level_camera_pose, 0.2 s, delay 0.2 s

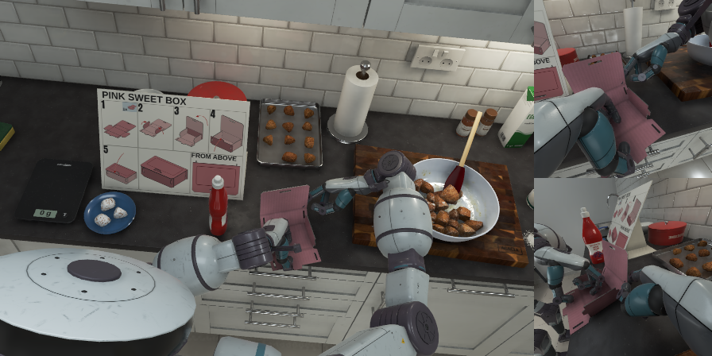R 252 1186 760, -32 79 -53, -81 6 58, 0, tips 44 96 117, 40 138 149, 8 50 80. L 148 1208 664, 41 91 -5, 0 -6 -100, 26, tips 24 -26 134, 25 -91 135, 8 -54 93. Camera 2121, 6 79 61, 100 -7 0
R563797440468579447419506558000t500500500i500500500m500500500 L537802416541591495500494400026t500500500i500500500m500500500

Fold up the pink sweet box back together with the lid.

R564795437471581449414502552000i500496502 L537804416541591493500493400029t500500501i498494504m500500501
